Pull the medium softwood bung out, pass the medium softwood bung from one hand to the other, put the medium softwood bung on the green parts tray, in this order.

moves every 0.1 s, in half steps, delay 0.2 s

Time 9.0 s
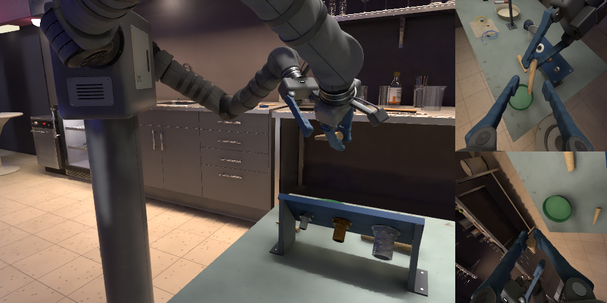C513 R567539437530571564435564460011e484453357 L559536447525569432406500465054e502526555

hold
hold
hold
L500500500500500500460
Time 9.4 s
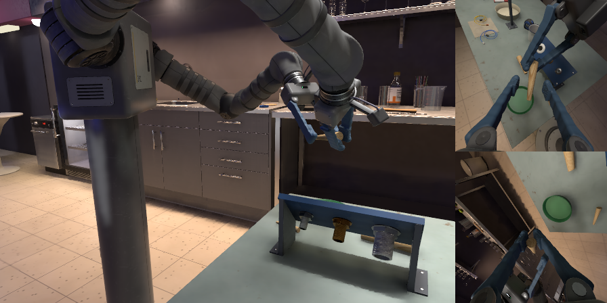C513 R567539437530571564435564460011e484453357 L560537445526568432407500464054e502526554

L500500500500500500460
L500500500500500500460
L500500500500500500460
L500500500500500500478
hold
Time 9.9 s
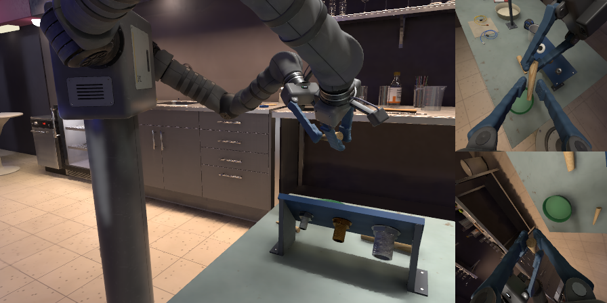C513 R567539437530571564435564460011e484453357 L560537445526568432407500464014e502526554

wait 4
R500500500500500500540
R500500500500500500540
R500500500500500500540
R500500500500500500540
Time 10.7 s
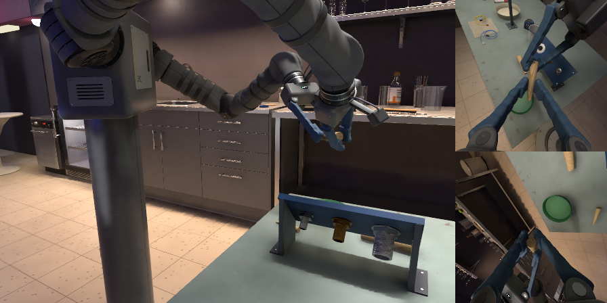C513 R567539437530571564435564460011e484453357 L560537445526568432407500464013e502526554

R500500500500500500540
R500500500500500500532
hold
hold
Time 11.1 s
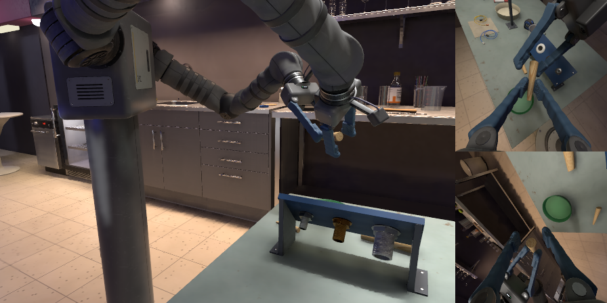C513 R567539437530571564435564460051e484453357 L560537445526568432407500464013e502526554

hold
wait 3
R497482472496498496500 L500524506503498500500
R495466445491494492500 L501552513506494503500
R495458428484488482500 L504586518511490506500e490512510
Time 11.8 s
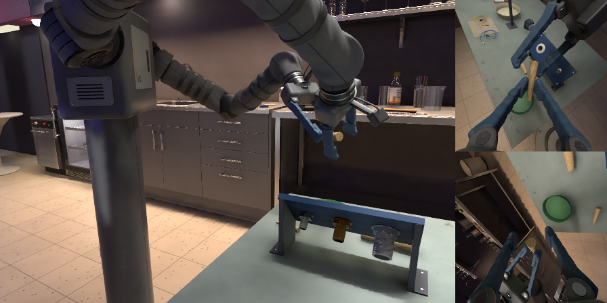C513 R567539437530571564435564460064e484452357 L560538445526569432407500464013e502526554

R495464428477484478500 L507608521517488508500e494506511
R498474434472480472500 L511624523521484510500e503496506
R500482438469478469500 L513628521523484511500e506492497
R500488441467478468500 L514624517521484510500e506494489
